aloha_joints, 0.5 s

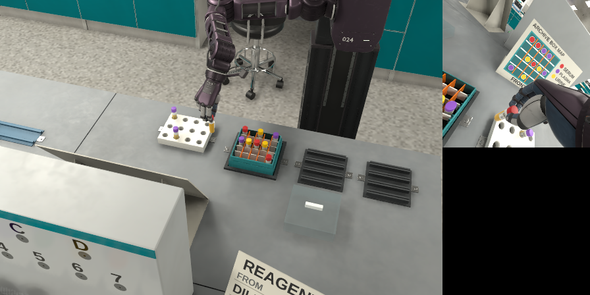R joints 62 85 -61 100 64 -63 43, 474 -462 146, 0 0 -100, 92 -39 0, 10, tips 13 28 105, 20 51 105, 5 51 106, -8 35 47, -18 35 43. Torso joints 667. Base. Camera 1581 -300 1158, -69 -8 -72, -11 99 -1
[1.084, 1.491, -1.059, 1.747, 1.115, -1.102, 0.742, 0.13, 0.013, 0.028, 0.105, 0.020, 0.051, 0.105, 0.005, 0.051, 0.106, -0.008, 0.035, 0.047, -0.018, 0.035, 0.043, 0.667, 0.000, 0.000, 0.000]

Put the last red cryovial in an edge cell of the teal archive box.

[1.229, 1.230, -1.149, 1.812, 1.025, -1.233, 0.817, 0.00, 0.014, 0.040, 0.101, 0.019, 0.045, 0.103, 0.005, 0.043, 0.102, -0.008, 0.035, 0.047, -0.018, 0.035, 0.043, 0.666, 0.000, 0.000, 0.000]
